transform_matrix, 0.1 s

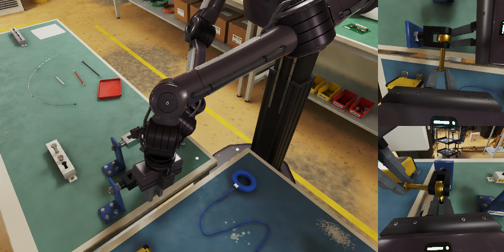R 691 112 48, 85 22 -47, 25 -97 0, 11. L 689 192 92, 18 -5 -98, -98 -4 -17, 19. Base. Camera 834 544 685, -42 -59 -69, -81 58 0
right matrix: 0.454 0.251 0.855 0.691 0.121 -0.968 0.220 0.112 0.883 0.004 -0.470 0.048; gripper: 0.011
left matrix: 0.035 -0.984 0.176 0.689 -0.998 -0.045 -0.048 0.192 0.055 -0.174 -0.983 0.092; gripper: 0.019
base: 0.000 0.000 0.000

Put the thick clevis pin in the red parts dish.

right matrix: 0.452 0.252 0.855 0.691 0.122 -0.968 0.221 0.112 0.883 0.005 -0.469 0.048; gripper: 0.000
left matrix: 0.037 -0.983 0.178 0.688 -0.998 -0.046 -0.046 0.204 0.053 -0.176 -0.983 0.092; gripper: 0.000
